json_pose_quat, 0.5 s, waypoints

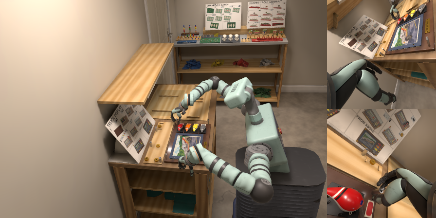R 617 -181 46, 0 0 -100, 94 -35 0, 22, tips 13 22 104, 20 56 105, 5 57 105. L 481 337 110, 0 0 -100, -82 57 0, 41, tips 13 -2 104, 12 -76 105, 5 -37 62. Base. Camera 294 1300 1085, 22 -82 -53, -97 -20 -10
{"right": {"position": [0.617, -0.181, 0.046], "rotation": [0.001, 0.821, 0.571, -0.001], "gripper": 0.022, "thumb": [0.013, 0.022, 0.104], "index": [0.020, 0.056, 0.105], "middle": [0.005, 0.057, 0.105]}, "left": {"position": [0.481, 0.337, 0.110], "rotation": [0.001, -0.464, 0.886, -0.001], "gripper": 0.041, "thumb": [0.013, -0.002, 0.104], "index": [0.012, -0.076, 0.105], "middle": [0.005, -0.037, 0.062]}, "base": [0.000, 0.000, 0.000]}

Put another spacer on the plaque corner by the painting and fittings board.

{"right": {"position": [0.617, -0.181, 0.056], "gripper": 0.023, "index": [0.020, 0.057, 0.105]}, "left": {"gripper": 0.042, "index": [0.012, -0.075, 0.105], "middle": [0.006, -0.037, 0.062]}}
